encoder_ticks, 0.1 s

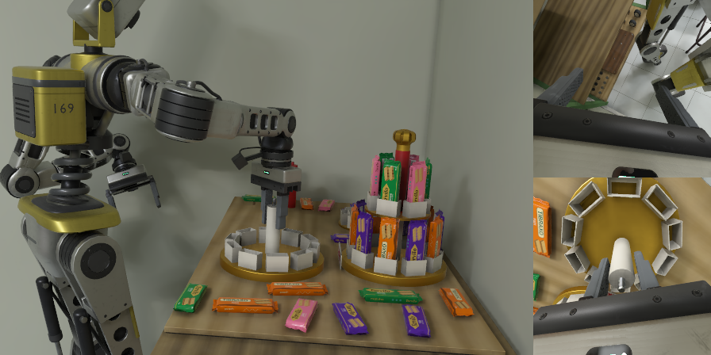R joints 100 111 -111 129 -100 84 -158, 242 -429 957, 0 0 -100, 4 100 0, 36. L joints -25 7 1 134 48 -105 71, 211 113 859, -5 -62 -78, -82 47 -32, 110. Torso joints 470. Base. Camera -538 -1291 1292, 64 74 -20, 76 -65 4
3189,3306,787,3517,911,2999,251,36,1761,2132,2064,3575,2593,858,2854,110,470,0,0,2048

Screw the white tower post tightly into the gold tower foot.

3192,3305,784,3517,910,2999,182,36,1761,2132,2064,3574,2593,859,2853,110,470,0,0,2048
